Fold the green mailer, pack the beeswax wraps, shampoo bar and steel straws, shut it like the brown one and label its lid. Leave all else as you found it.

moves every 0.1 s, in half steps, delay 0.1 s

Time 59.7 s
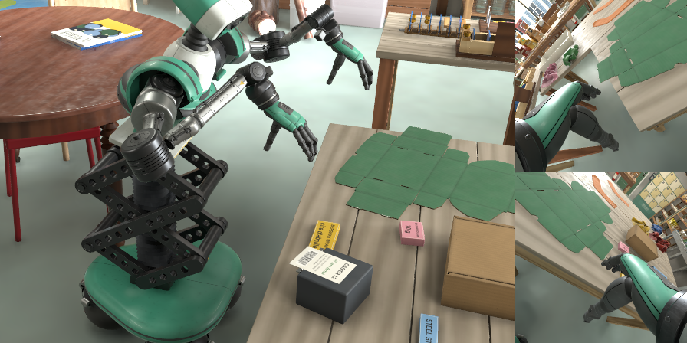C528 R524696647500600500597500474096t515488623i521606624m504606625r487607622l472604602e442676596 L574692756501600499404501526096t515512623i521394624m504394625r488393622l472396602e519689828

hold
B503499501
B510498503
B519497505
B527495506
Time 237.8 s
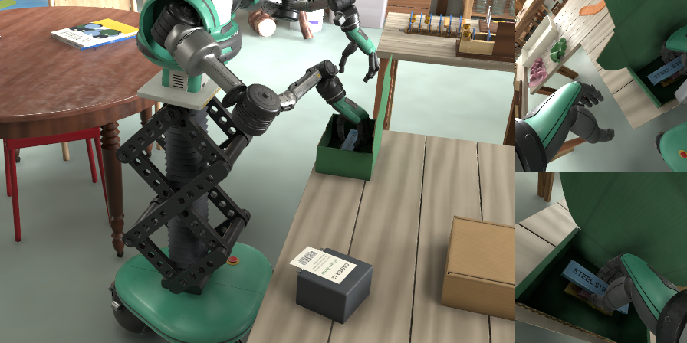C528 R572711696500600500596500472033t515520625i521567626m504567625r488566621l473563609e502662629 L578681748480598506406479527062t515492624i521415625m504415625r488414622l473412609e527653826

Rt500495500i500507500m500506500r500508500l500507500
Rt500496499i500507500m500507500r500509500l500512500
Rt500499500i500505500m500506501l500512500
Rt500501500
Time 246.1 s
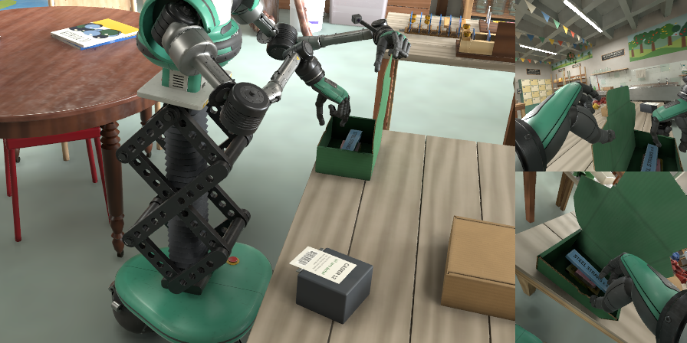C528 R556696695503600499599497489026t515518625i515573625m506544574r490540566l479539559e496657619 L596661723474547416459573554047t515495625i515409625m506457574r490460566l479461560e525678804

R492508538500494494500t500505500i500497500m500500501r500500501l500500501 L517488478471518491500t500494500i500506500m500500499r500500499l501500500
R492508540500494494500t501508499i501493499m500500501r500501500l501500500 L509492486482512496500t500505500i500496500m500500501r500500501l500500501
R491508535501496492500t502525493i503477493m500500497r500500497l500500497e514506520 L502496494i500497500
R493504523t499501500i499500500m500501500r500499500l500500499 L499498502500500500500
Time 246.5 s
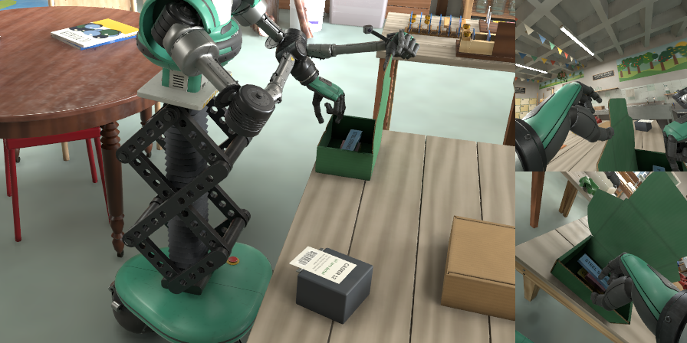C528 R555698703508600499599492492015t516525624i516567625m506543574r490540566l479539560e499660623 L599658719466533412469584544039t515490625i515416626m506457574r490460566l479461559e531677792

Rm500500501r500499501l500500501
Rt499489503 L500500500
hold
hold
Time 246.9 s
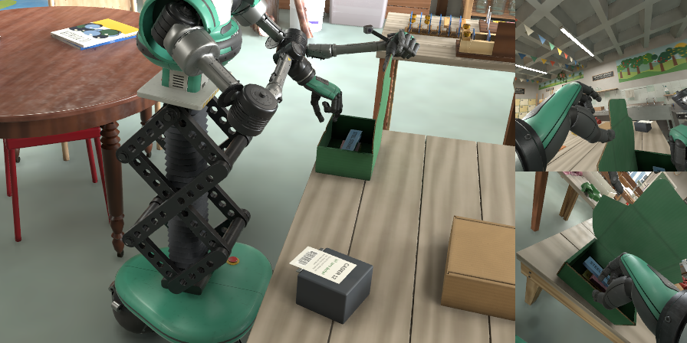C528 R554698706510599499599490493012t515528624i515566625m506544574r490540566l479539559e500660625 L599658719466533412469585544045t515494625i515413626m506457574r490460566l479461560e531677792

hold
R498516499 L493506480500502496500
R498534499 L485512460496502492500
R499544497 L480516450497504490500
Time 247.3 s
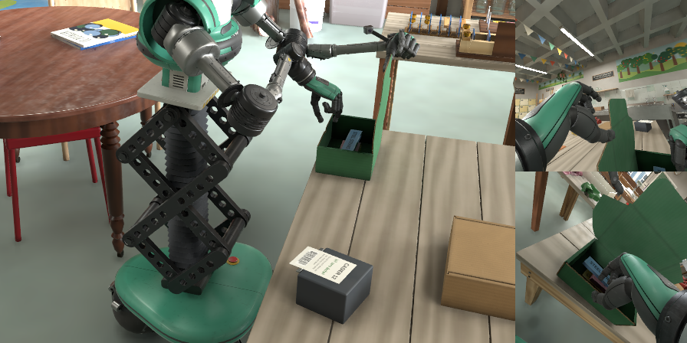C528 R554699706510599500599490493014t515526624i515567625m506544574r490540566l479539560e500661625 L598658718466533412470585544045t515494625i515412626m506457574r490460566l479461560e531678792

R500540496500498500500 L483516455497504490500
R499524497 L489510472
R500508500
hold
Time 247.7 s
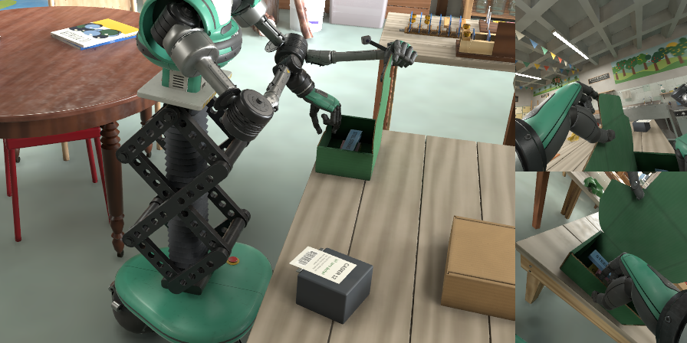C528 R554707705510599500599490494014t515526624i515567625m506544574r490540566l479539560e497663625 L595661709465533412476587543045t515494625i515412626m506457574r490460566l479461560e531680786

Rt500503500i500499500
Rt500505500i500497500 L500498500
hold
Rt500504500i500497500
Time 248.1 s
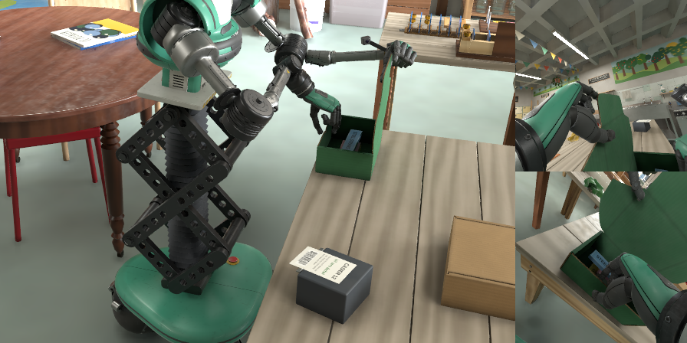C528 R554707705510599500599490494011t515529624i515565625m506544574r490540566l479539560e497663625 L595661709466533412476587543045t515494625i515412626m506457574r490460566l479461560e531680787

Rt500504500i500497500
Rt500504500i500497500
Rt500504500i500496500
Rt500504500
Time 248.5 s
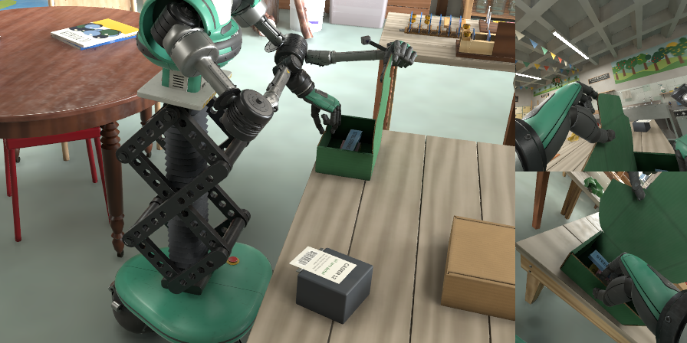C528 R554707705510599500599490494004t515534624i515562625m506544574r490540566l479539560e497663625 L595661709466533412476587543045t515494625i515412626m506457574r490460566l479461560e531680787

Rt500504500i501496500
Rt500504500i501496500
Rt499504500i500496500
Rt500499500i500496500
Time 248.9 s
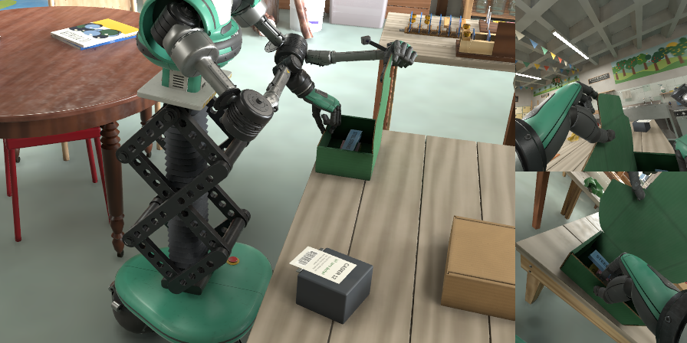C528 R554707705510599500599490494000t515538625i516557625m506544574r490540566l479539560e497663625 L595661709466533412476587543045t515494625i515412626m506457574r490460566l479461560e531680787

Ri500496500
Rt500503499i500499500
Rt502520493i503484493m500500498r500501498l500500499
R498504499t504535483i506470482m500500497r500500497l500500497
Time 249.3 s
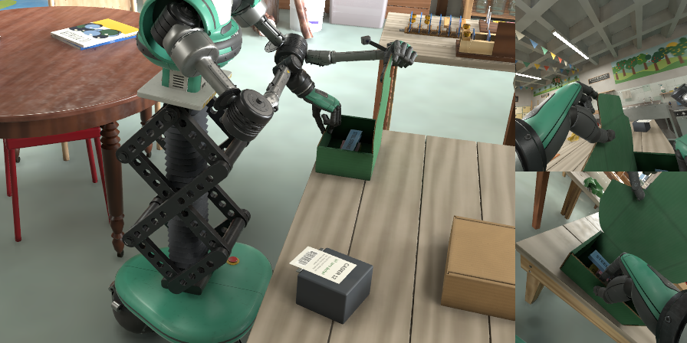C528 R554707705510599500599490494000t515538625i516554626m506544574r490540566l479539560e497663625 L595661709466533412476587543045t515494625i515412626m506457574r490460566l479461560e531680787

R500506500t506543474i509461472m500500497r500500497l501500497
R500508500m500500497r500500497
R500510500i509462473m500500497r500500497l501501498 L500500500499500497500
R500510500t505540475m500500497r500500497l501500498 L500502500497502490500e503496503
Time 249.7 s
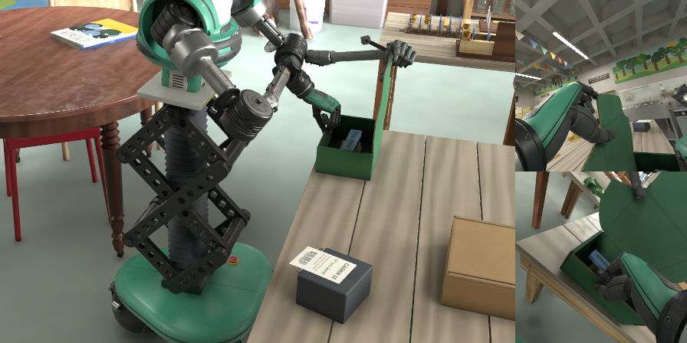C528 R554708705511599500599489493000t516542624i517553625m506544571r490540563l479539557e497664625 L595661709466533412476587543045t515494625i515412626m506457574r490460566l479461560e531680787

Rm500500497r500500497l500500498 L499500502496502483500
Ri509461472m500500497r500500497l500500498 L499500502495504479500
R500510500 L497500501493504478500
Rm500500497r500501498l500501498 L496500500493502478500
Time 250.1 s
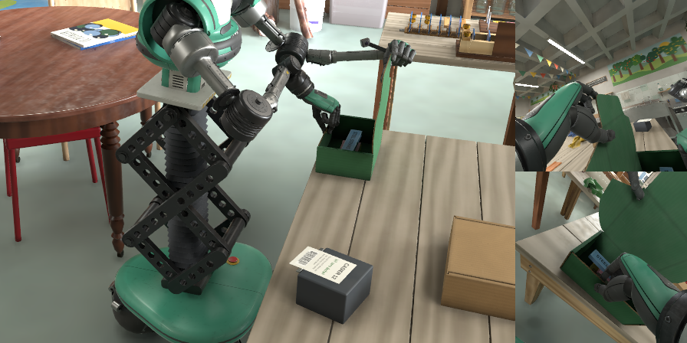C528 R554708705511599500599489493000t516543624i516554625m506544567r490540559l479540554e497664625 L594661709468535412486590540045t515494625i515412626m506457574r490460566l479461560e532679786

L495502502493498478500i500501500
L493502502495498479500t499492500i500509500m500500498r500500498l500500499
Rm500501498r499501499l500501499 L493504502493498478500t499484499i501516499m500500497r500500497l501500497
L493506502492498476500t499481498i502519498m500500497r500500497
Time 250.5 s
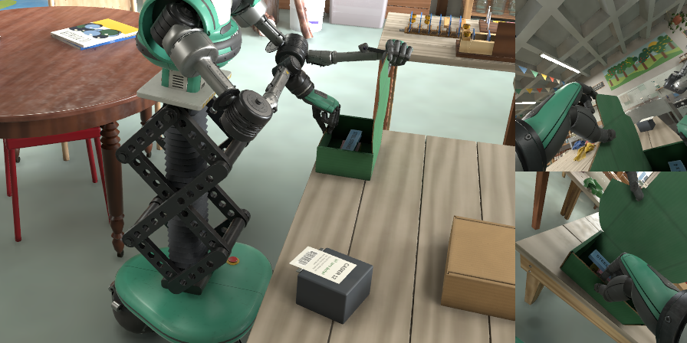C528 R554708705511599500599489493000t516543623i516554625m506544564r491541557l479541552e497664625 L593662710474535410501593536043t517493625i515414626m506457574r490460566l478461559e531679785

L490506503492498471500t498490499i501508500m500500497r500500497l501499497
Rr500502499 L490508503492498469500t497501500i501499501m500500497r500500497
L493510502490498469500t496507501i501495501m500500497r500500497l500500498
L493512502492500471500t495509500i501495500m500500497r500500497l500500498
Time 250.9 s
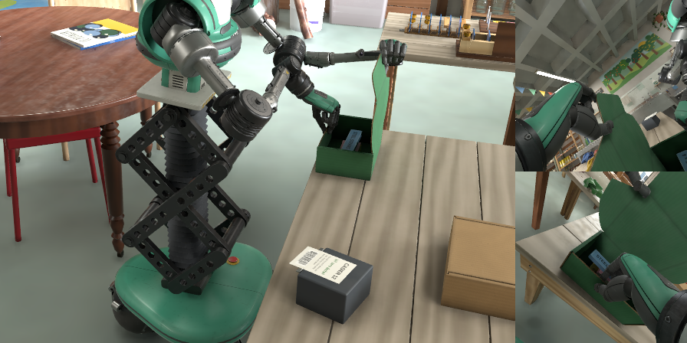C528 R554708705511599500599489493000t516543623i516554625m506545563r490542556l478542551e497664625 L592662710483534408518593531023t520478624i515424625m506456570r490460562l479460556e530681785

L494514500493502474500t495511500i501495500m500500497r500499498
L494516500495504474500t495512500i501496500m500500499
L494516500495504474500t495498500i501510500m500500501r499499501l500500501
L494516500495502474500t495502500i501507500m500500503r499500502l500500502
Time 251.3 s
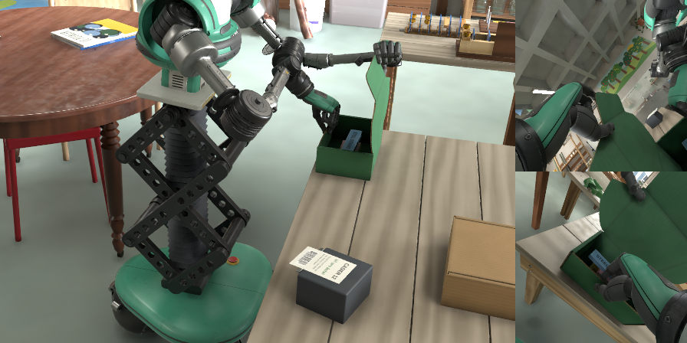C528 R554708705511599500599489493000t516543623i516554625m506545563r490543556l478542551e497664625 L590664711489532406536590526032t520483624i514416625m506456566r491459559l479460554e529682784

L494518500495502474500t495509500i501497500m500500503r500500503l500500502
L494518500496502477500m500500503r500500503l500500502
L496520500497502480500t496511500
L498520499497502480500m500500502l501501501
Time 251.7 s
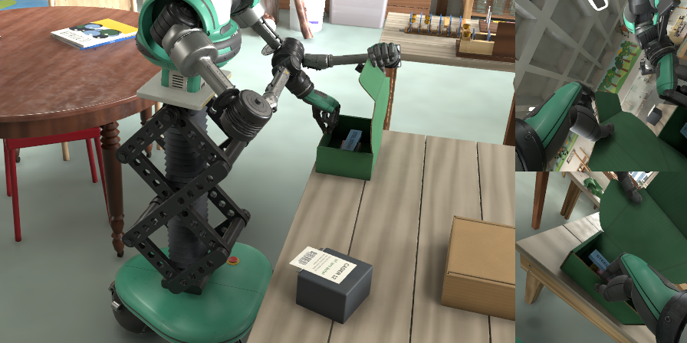C528 R554708705511599500599489493000t516543623i516554625m506545563r490543556l478542551e497664625 L588666711494530405551583523033t520484624i513416625m506457570r490459562l478460556e528682784

L498520499498502478500r500500501l501501501e503496503
L496522499498502478500i502500500e503496503
L496522499497502480500m500500501l500500501e501498503
L499520497501502481500r500500501e504498501
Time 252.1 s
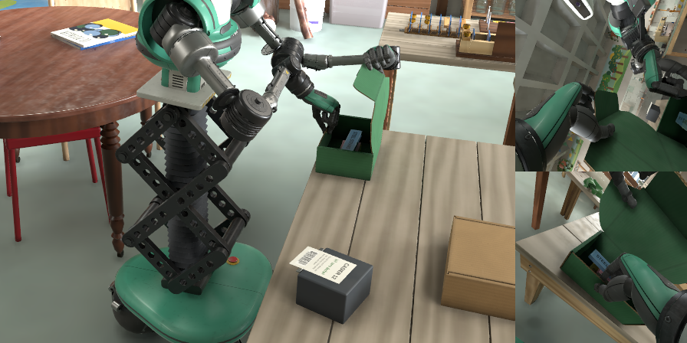C528 R554708705511599500599489493000t516543623i516554625m506545563r490543556l478542551e497664625 L587669712498528404562575521035t520485624i513413625m506457572r490459564l479461558e528682784

L501516496505502481500
Rt504538476 L501512496505502481500t495496500i502514501
L503510497504502482500
L503508499504502489500
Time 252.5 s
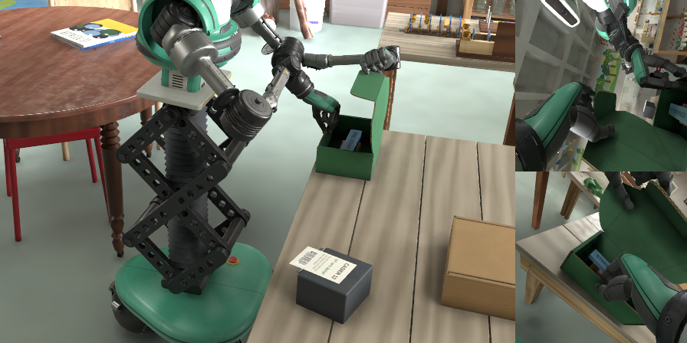C528 R554708705511599500599489493000t516543623i516554625m506545563r490543556l478542551e497664625 L586672712501529404572566521034t519484624i513414625m506457572r490459564l478461558e528682785

hold
Lt499500500
hold
L504502500501500503500
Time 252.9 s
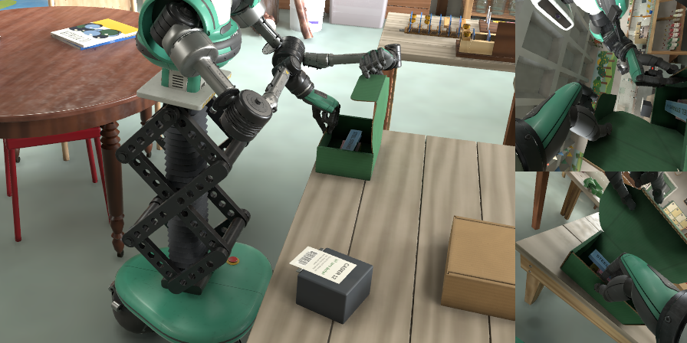C528 R554708705511599500599489493000t516543623i516554625m506545563r490543556l478542551e497664625 L586672711502530405575562521027t515481624i514420626m506457572r490459564l478461558e529681785

L507494498501500515500
L509484499501500530500
L509478499500498539500t500504500i501501499m500500502r500500502l500500501
L511478500500498540500t500510500i501494499
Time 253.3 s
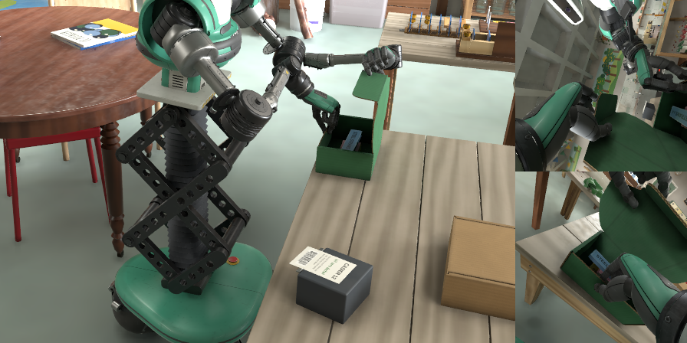C528 R554708705511599500599489493000t516543623i516554625m506545563r490543556l478542551e497664625 L587670711497530405566572521027t515481624i514421626m506457573r490459564l478461558e529681784

L511480500502496539500t500512500i501489499r500501501
Rt503530484i507468481 L511484498507494539500t499510500i501490500
Rt500511496i502488495 L510486497507494539500t499508500i501493500
Rt500499500i500501500 L511484500507494539500i500499500
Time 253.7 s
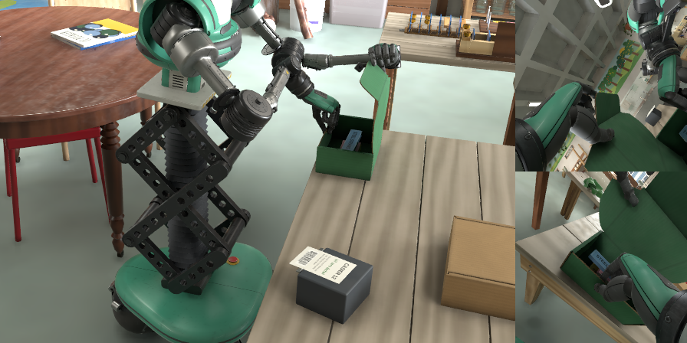C528 R554708705511599500599489493000t516543623i516554625m506545563r490543556l478542551e497664625 L589666711491531405542587525045t515493624i515410625m506457574r490460566l478461559e528682784

Rt500499500i500501500 L512482509507494537500t500501500i500503500
Rt500499500i500502500 L511480521507494533500t500498500
Rt500498500i500502500 L514478544507494522500e496494539
R499498502t500494500i499506500m500500502r500499501l500499501 L512478560509496510500t500498500i499504500
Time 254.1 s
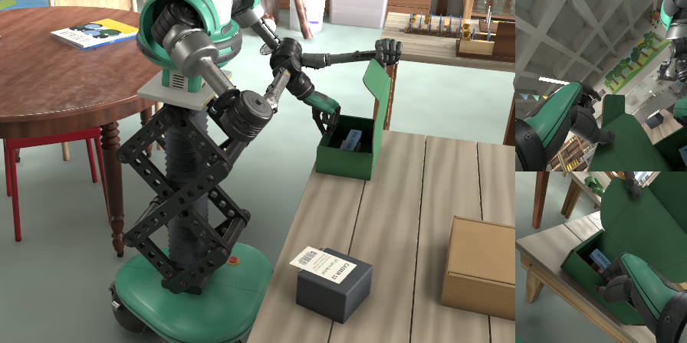C528 R554709705510599500599490494000t516540624i516557625m506545563r490543556l478542551e497664625 L591662714487534407518593531046t515495624i515412625m506457574r490460566l478461559e527683786

R499482502t500486500i499511500r500499502l500499504 L509490550517500494500t500496500i499506500
R500464500t499488500i499508500m500499507r500498506l500499503 L505502527524504481500t500499500i500503500
R503446499m500497506r500499504l501499506e516476497 L503508510527504474500t500499500i500499500
R506438496498496499500i500501500m500499506r500497504 L504508508526504471500t500498500i500502500
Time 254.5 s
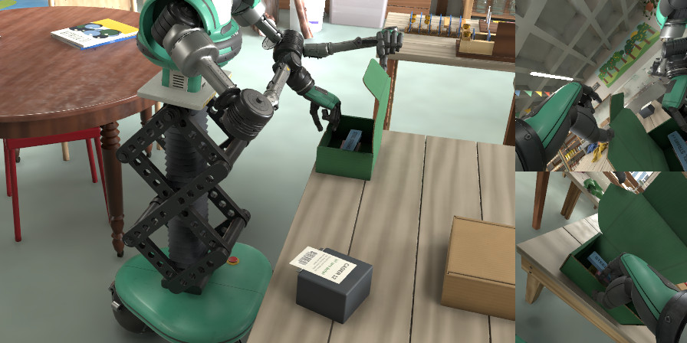C528 R554704705510599500599490494013t515527624i515566625m506544568r490541560l478540555e498663625 L593661723489547412524587543041t515492624i515416625m506457574r490460566l478461559e529679794

R516452487496484499500m500500505r500498503l501499504 L504504508526506471500t500496500
R527474474495470496500r500499503 L504502508528506472500t500499500i500502500
R532484467495464496500 L505502504528504472500i500498500
R529484464495464496500 L506502500528504472500t500498500i500501500
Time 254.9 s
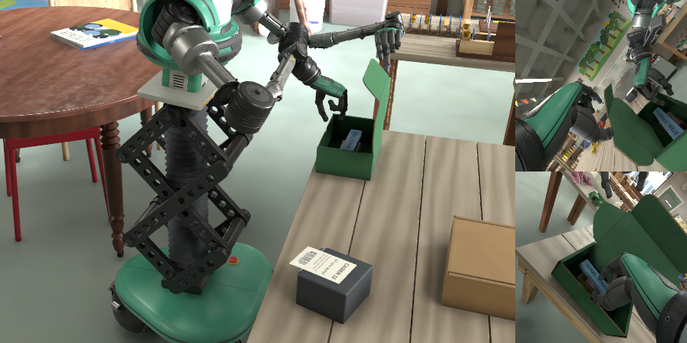C528 R558696702512599498599488509014t515526624i515567625m506543573r490539564l479539559e498657620 L594663725498564423543570558038t515490624i515418625m506457574r490460566l478461559e533674798

R524484464496464494500r500501501 L504502500528506472500t500497500i500504500
R520482463496462492500t500496500i500504500r500501501 L503504499526506471500t501492500i501510500m500500497r500499498l501500498
R515478461496462492500t500494500i500506500r500501501 L500506494525506473500t501500500i500499500m501500500r500499500l501500500
R509474459496464492500 L499510491527506474500t500501500i500497500m500500501r500500501
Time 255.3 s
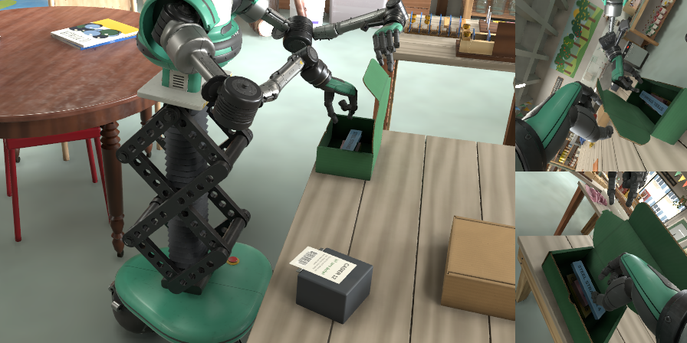C528 R563692694517599498592485536017t515524624i516569625m506543574r490540565l479539559e492650612 L595664725511577437557547567030t515485624i515424625m506457573r490460565l479461558e536669800

R502472456496464492500 L498512489528504472500
R496472454497464490500 L498514489525504473500l500500501
R490470453497464490500 L498510493515504484500i500499500
R484468451495464490500e445456469 L498502499505502493500
